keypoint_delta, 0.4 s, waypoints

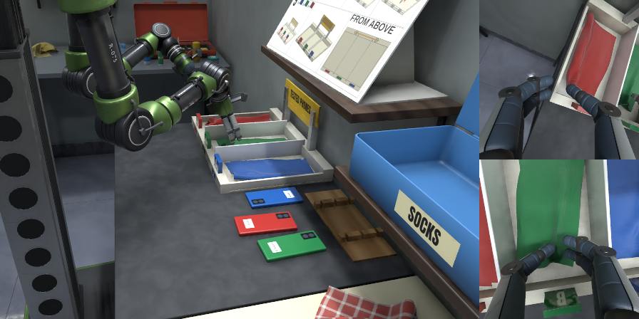R 2 570 1224, 36 93 -2, 23 -11 -97, 12, tips 0 -15 145, 12 14 146, -12 14 146. L -127 501 1460, 48 87 12, 51 -17 -84, 21, tips 0 20 145, 12 -18 146, -12 -18 146. Base. Camera 625, 2 47 88, 100 -3 0

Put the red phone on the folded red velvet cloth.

R501489496495501509497502500t500498500i500502500m500502500 L500500500503499496498501503t500500500i500500500m500500500 B500500500
